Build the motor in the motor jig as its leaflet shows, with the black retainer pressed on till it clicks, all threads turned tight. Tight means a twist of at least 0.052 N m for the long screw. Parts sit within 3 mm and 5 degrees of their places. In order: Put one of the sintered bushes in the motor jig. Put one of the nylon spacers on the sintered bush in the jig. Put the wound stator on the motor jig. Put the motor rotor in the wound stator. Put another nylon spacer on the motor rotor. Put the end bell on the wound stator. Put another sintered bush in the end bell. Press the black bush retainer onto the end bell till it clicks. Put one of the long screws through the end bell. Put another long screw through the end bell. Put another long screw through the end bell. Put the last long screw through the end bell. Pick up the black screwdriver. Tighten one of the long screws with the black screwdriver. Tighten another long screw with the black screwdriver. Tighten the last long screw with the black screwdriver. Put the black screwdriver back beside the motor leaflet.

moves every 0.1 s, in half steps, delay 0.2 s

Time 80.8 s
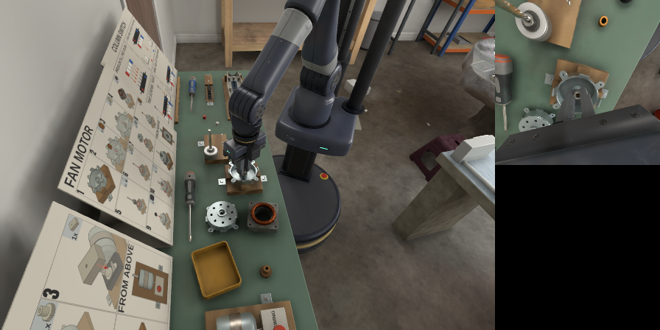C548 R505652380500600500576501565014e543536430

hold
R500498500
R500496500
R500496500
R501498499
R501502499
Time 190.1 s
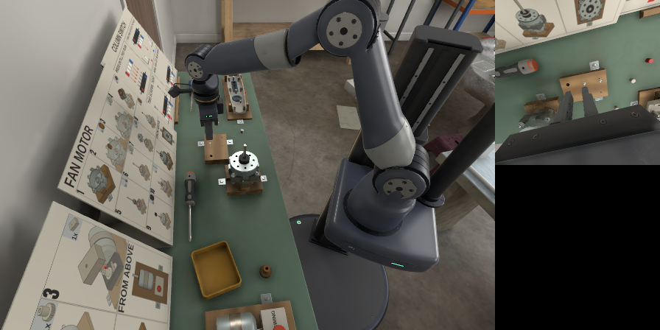C548 R476645408500600500483500598020e545546378

R500520503
R501510499500500500500
R501504499
hold
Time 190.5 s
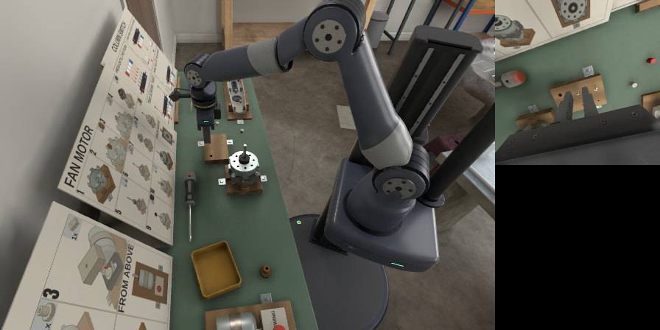C548 R476650411500600500486500599020e543548380

R501500499
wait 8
R503506497
R504514496
R504516496
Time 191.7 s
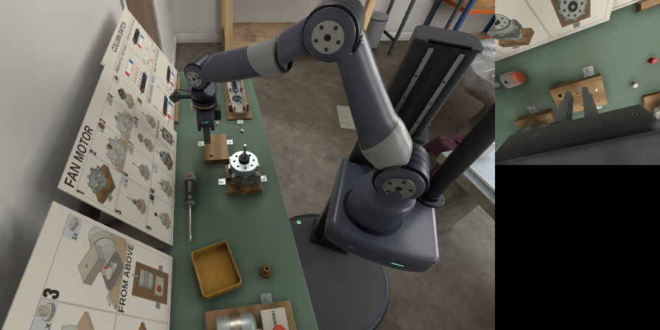C548 R476650411500600500486500599020e543549380

R503516497
hold
R501502499
R501498499500500500480
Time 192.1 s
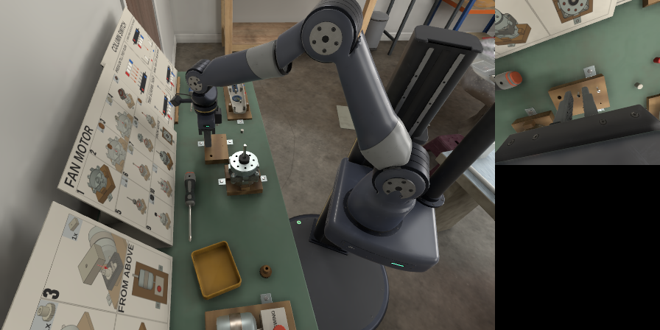C548 R476654410500600500486500599020e542549381

hold
hold
hold
hold
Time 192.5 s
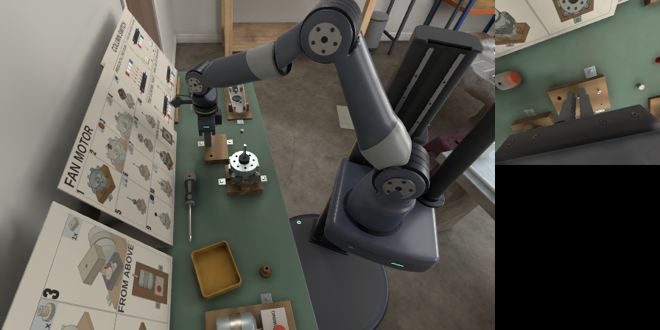C548 R476654410500600500486500599006e542550381

hold
R501486499
R501468499
R503446497500502500500
R506432492500506500500
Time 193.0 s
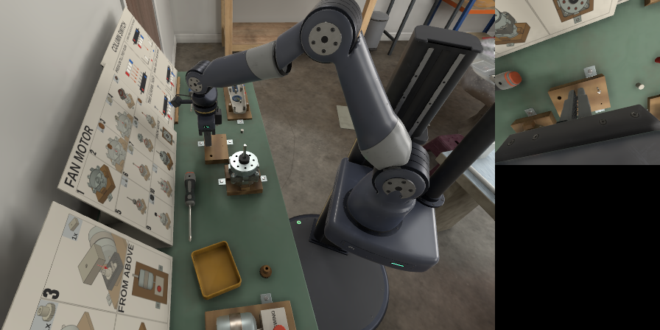C548 R476653410500600500486500599005e542549381

R513428482500516500500
R522432474500526500500
R527448470500530500500
R527464467500532500500
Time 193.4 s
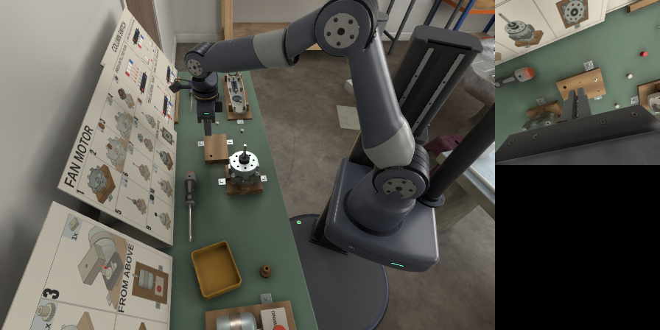C548 R478638407500600500495500600005e550542376

R527472464500532500500
R528478466500532500500
R527484467499534499500
R527486467499534499500
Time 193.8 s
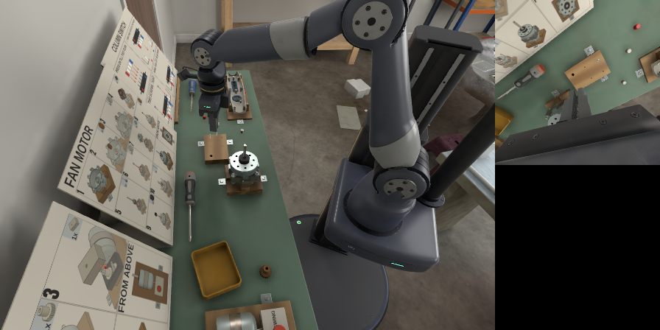C548 R484630400500600500519500598005e558537371

R527484467500532500500
R528486466500532500500
R527496467500532500500
R524506470500530500500
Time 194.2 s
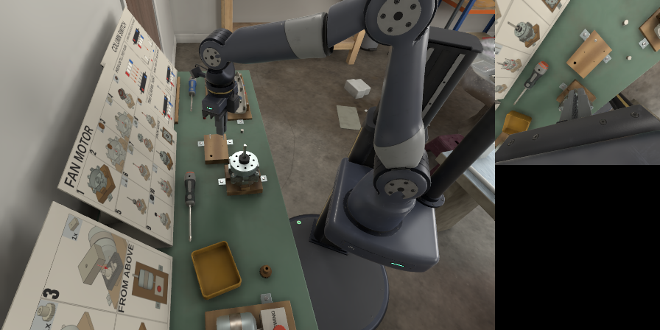C548 R490627393500600500544500590005e564533367

R516516479500520500500
R509524489499510499500
R503520497
R501512499
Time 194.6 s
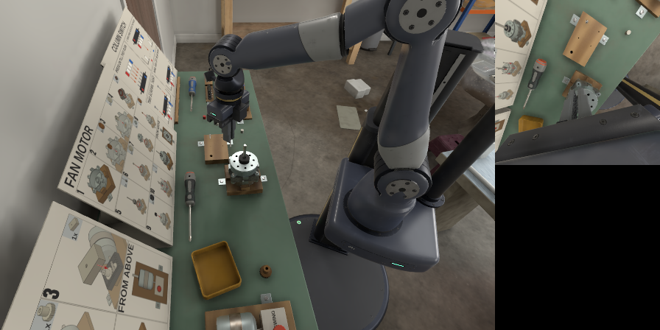C548 R494629388500600500560500580005e566532365

R501506499
R500504500
hold
R500502500
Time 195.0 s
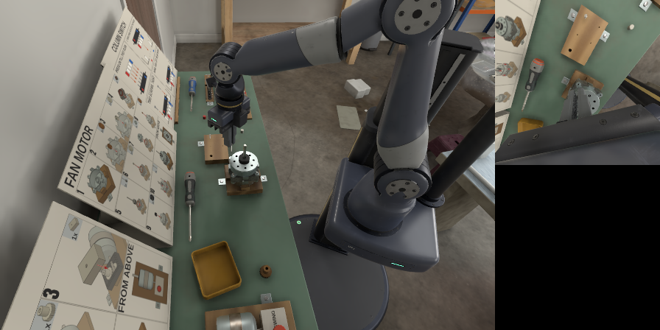C548 R494632387500600500560500580005e565532366

R501500499501500501500
hold
hold
R500500500
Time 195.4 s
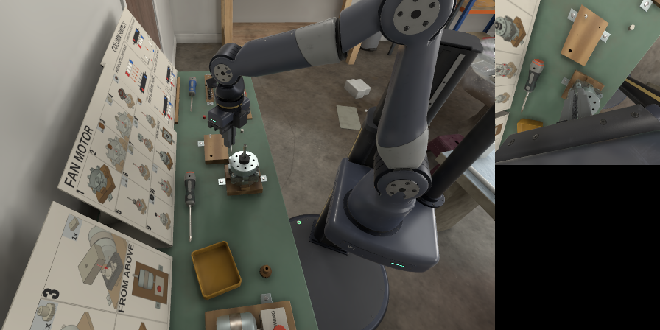C548 R494632388500600500560500580005e566532366

hold
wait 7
R500504500
R500508500
R500510500
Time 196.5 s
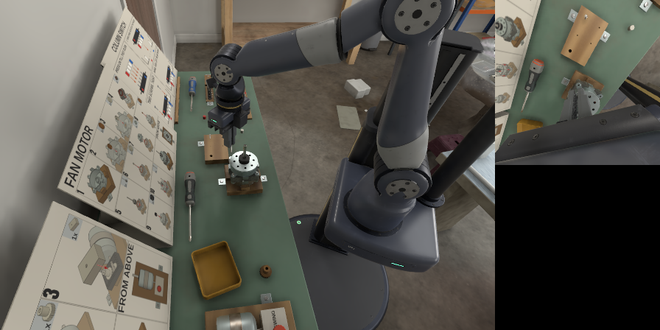C548 R494632388500600500560500580005e566532366

R500510500
R500510500
R501510499
R501510499
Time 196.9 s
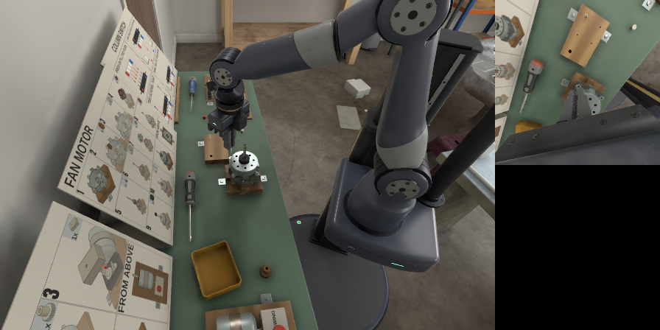C548 R494635388500600500560500580005e564533366

R501510499
R500512500
R500512500
R501510499
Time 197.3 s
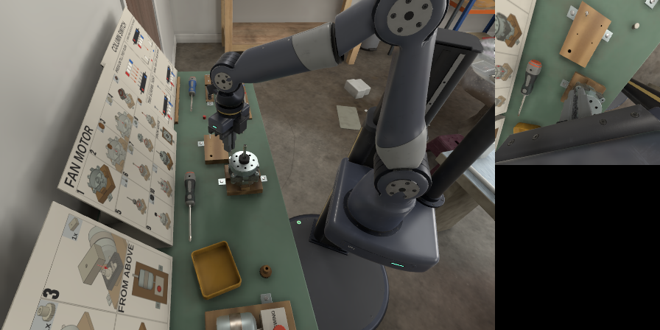C548 R494637388500600500560500580005e563533366

R501510499
R500510500
R500510500
R501510499
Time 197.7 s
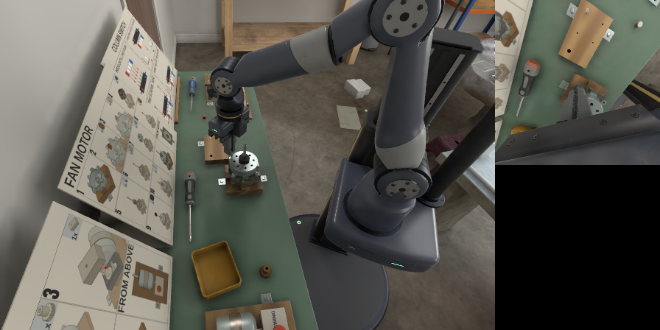C548 R494640388500600500560500580005e562534367

R501510499
R501510499
R500512500
R500512500
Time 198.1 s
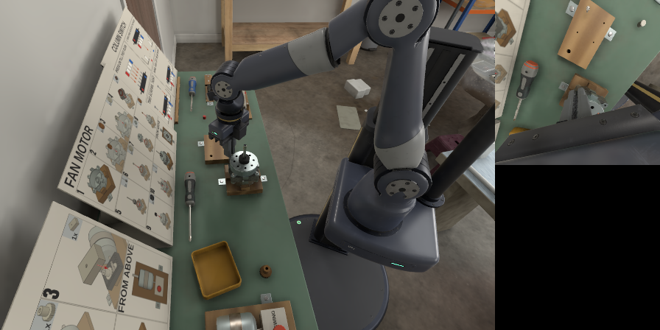C548 R494642388500600500560500580005e561534367

R500510500
R501506499
R500500500500500500500
hold
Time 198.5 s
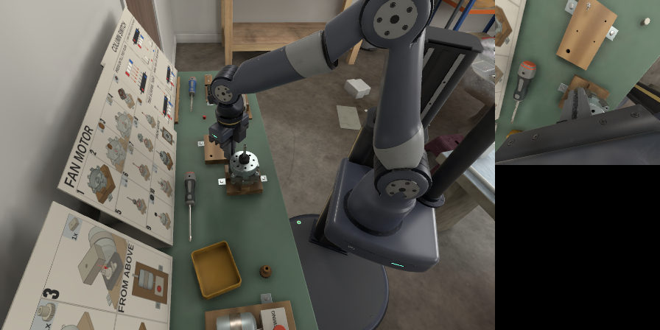C548 R494644388500600500560500580005e560535367

hold
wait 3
R500500500500500500510
R500500500500500500508
hold
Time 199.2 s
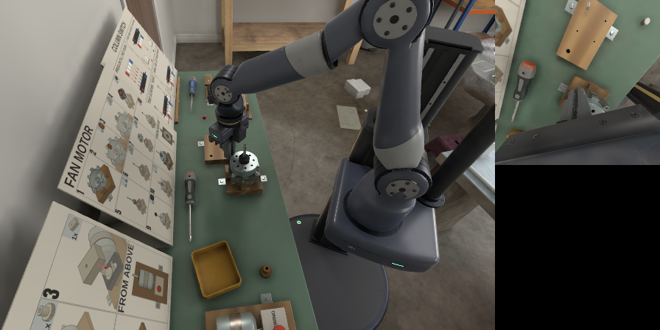C548 R494644388500600500560500580005e559535368

R501498499
hold
R501488499
R500474500500500500507
R497458506501504501500
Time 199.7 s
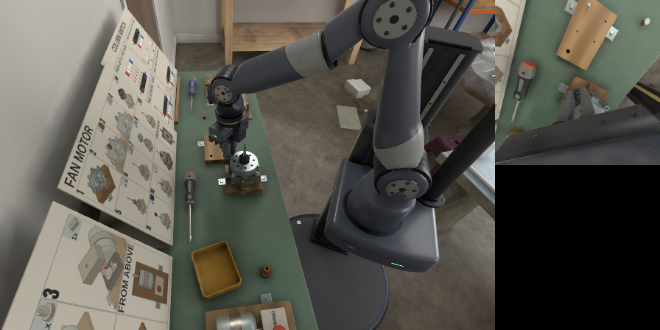C548 R494644388500600500560500580013e559535368

R494450514500510500500
R485466528500518500500
R477494540500528500500
R473512547500532500500
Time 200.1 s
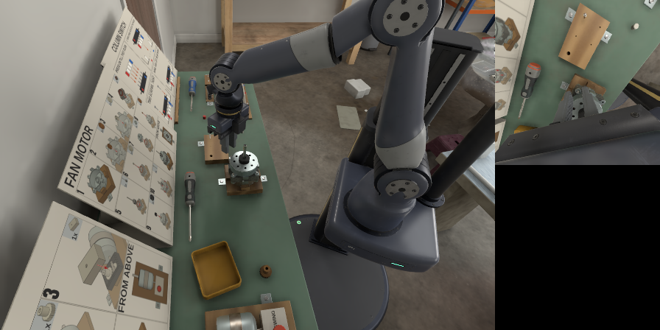C548 R493636389500600500563500578020e563534367

R474516549500532500500
R474516549500534500500
R474516549500532500500
R474518549501532501500
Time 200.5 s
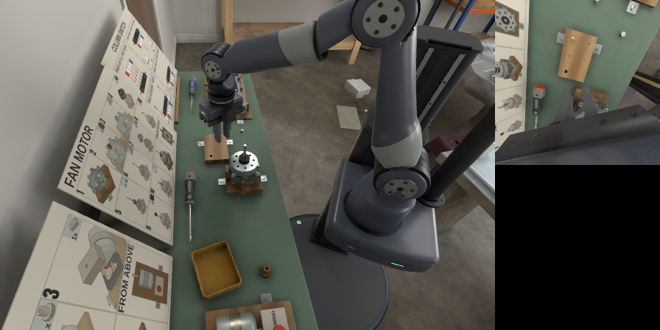C548 R488637399500600500579500561020e557537372

R474518549501532501500
R473516547500532500500
R473518547500534500500
R474522546501532501500
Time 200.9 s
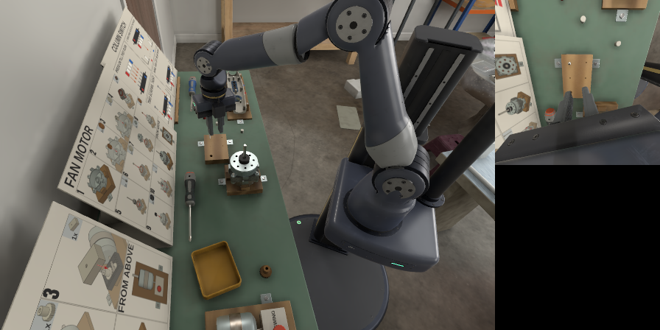C548 R482641410500600500592500540020e550543378

R479526542501526501500
R486528526500518500500
R495526510
R500516500
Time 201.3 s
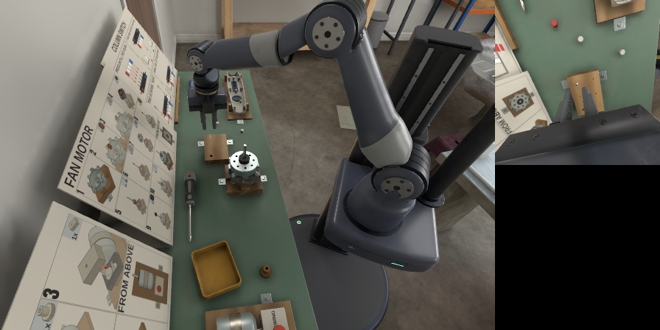C548 R476647421500600500599500516020e542551386

R501508499
hold
hold
hold
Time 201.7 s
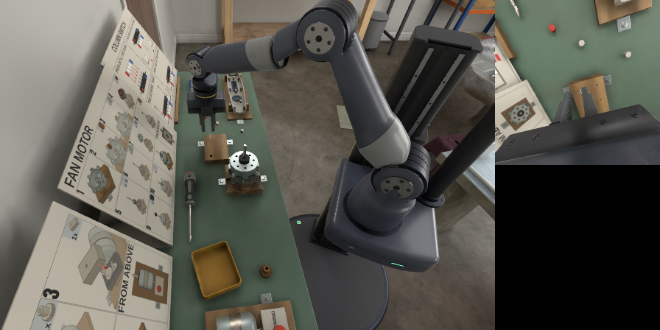C548 R475650422500600499599500514020e541552386

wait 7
R504506496
R509514495
R506516495
R503516497
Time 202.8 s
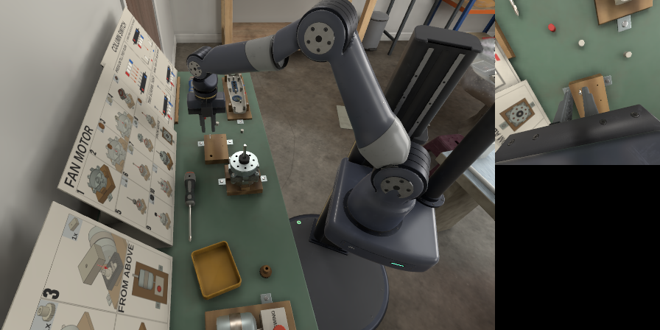C548 R476651422500600499599500514020e542552386

R501510499
hold
hold
R501500499501500501480
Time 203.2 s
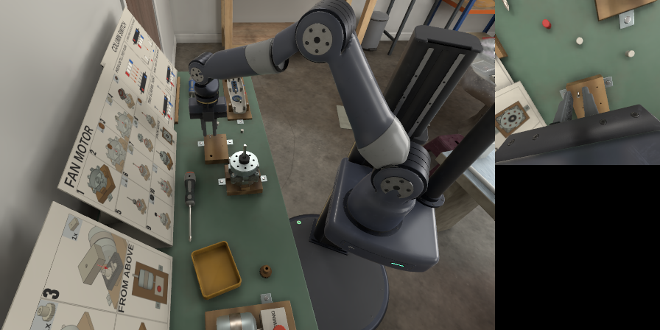C548 R476654421500600499599500514020e541552386

hold
hold
hold
hold
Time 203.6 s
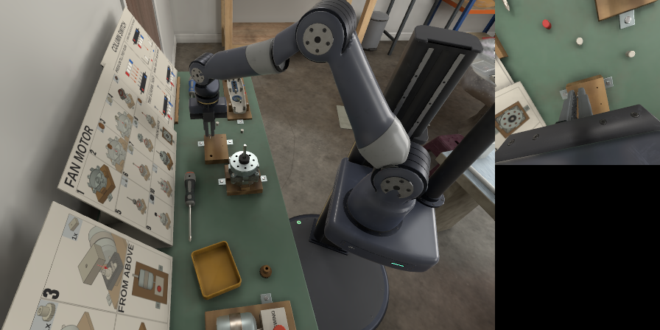C548 R476654421499600500599501514006e541552386

hold
hold
R501498499
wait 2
R501484499
R501464499
R503442497500502500500
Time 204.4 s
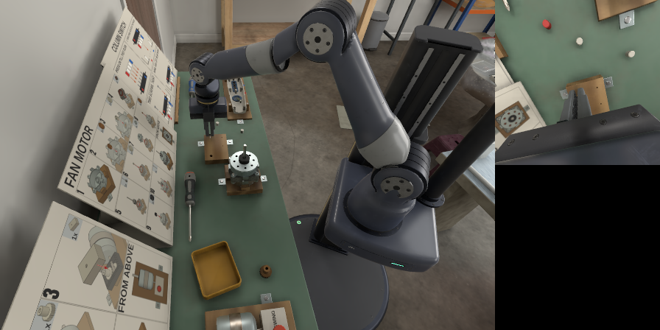C548 R476653421500600500599500514005e542552386

R507426493500504500500
R519418482500512500500
R532420470499520499500
R545438461499526499500
